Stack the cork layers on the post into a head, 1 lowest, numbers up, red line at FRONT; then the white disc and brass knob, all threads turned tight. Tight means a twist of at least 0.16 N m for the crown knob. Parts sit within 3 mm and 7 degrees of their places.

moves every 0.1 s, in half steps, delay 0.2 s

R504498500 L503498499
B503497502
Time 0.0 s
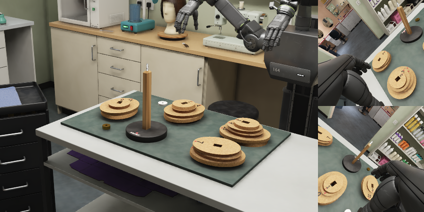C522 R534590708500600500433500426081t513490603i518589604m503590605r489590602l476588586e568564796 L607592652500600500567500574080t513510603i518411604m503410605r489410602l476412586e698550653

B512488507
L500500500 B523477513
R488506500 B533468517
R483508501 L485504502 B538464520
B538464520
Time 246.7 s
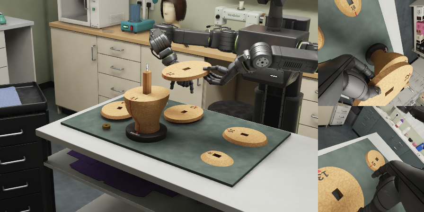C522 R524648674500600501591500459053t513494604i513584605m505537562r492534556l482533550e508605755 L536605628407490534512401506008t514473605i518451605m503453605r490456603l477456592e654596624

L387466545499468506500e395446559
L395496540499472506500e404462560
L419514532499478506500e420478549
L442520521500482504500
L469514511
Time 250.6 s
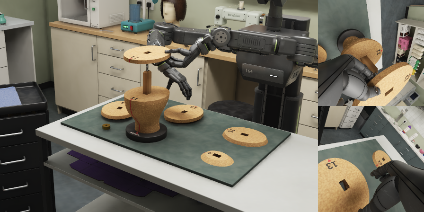C522 R523650675499600500593501463081t513489603i518586605m503589605r490590603l477585587e509604754 L509600636401487510515402511008t513472605i517451606m503452605r490456603l477456592e630592635

R513506501t500505502i500499500m500496500r500496499l500499500 L504504500
R524514503m500495500r500495499 L504510500499500502500
R543532506 L503522502496498502500
R560546507t500506501i500503499m500502500 L503532502
R573562508t500501500m500499500 L502544504493498503500
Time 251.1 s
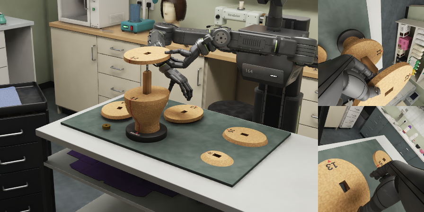C522 R527654675499600500593501463077t513494605i517581607m503585605r490585602l477581589e508605754 L509602636401486510515402512008t513472605i517451606m503452605r490456603l477456592e630592635

R579570509t500503501 L504552505492498502500
R570570509t500507501i500501500m500496500 L503550502492498502500
R556564509t499500500i500503499m500501500e500518493 L505544503493498503500
R536552506t500504500i500502499m500499500 L503532502494498501500
R521542504t500494499i500504499m500501500 L503522502
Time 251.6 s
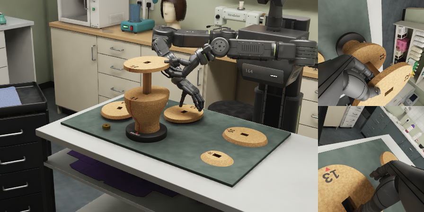C522 R539667676499600500593501463072t513499606i517582606m503584605r490585602l477581589e508610755 L509612636402485509516403517008t513472605i517451606m503452605r490456603l477456592e630595634

R511528502
R504518500 L503504502
hold
hold
hold
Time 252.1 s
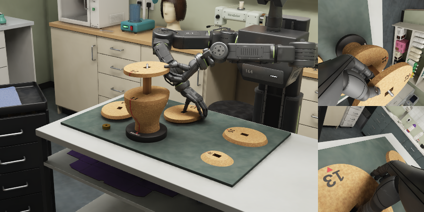C522 R541672677499600500593501463079t513494605i517586605m503585605r490585602l477582589e508612754 L509614637401486509516403519008t513472605i517451606m503452605r490456603l477456592e630596634

hold
Rt500504500i500497500m500495500r500494500l499495502 Lt499492498i500505499m500501500r500502499
Lt500501500i500501500m500501500r500501500
Ri500497500r500494500l500495502 Li500499500m500499500r500499500l500499500
Rt500503500i500496500m500495500r500494500l500495501 Lt500501500i500498500m500498500r500498500l500498500
Rt500503500i500496500m500495500r500494500l500496500 Lt500501500i500497500m500497500r500497500l500497500
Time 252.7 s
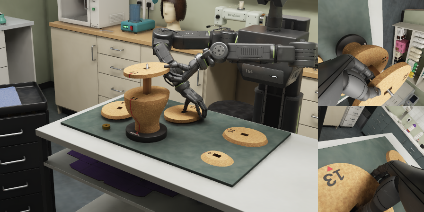C522 R541672677499600500593501463071t513498605i517583605m503580605r490579602l477575592e508612754 L509614637401486509516403519011t513475606i517450606m503452605r490456603l477456592e630596634

Rt500504500i500496500m500495500r500494500l500497500 Li500497500m500496500r500497500l500496500
Ri500496500m500495500r500494500l499500499 Lt500507499i500492500m500492500r501490499l500491500
Rt500498500i500496500m500500499r500494500l499502498 Lt500511499i500488500m500487500r500486500l500482500
Ri500496500m500501500r500499500 Lt500513499i500486499m500486500r500482500l499482500
Rt500502500i500501500m500499500l499504498 Lm500489500
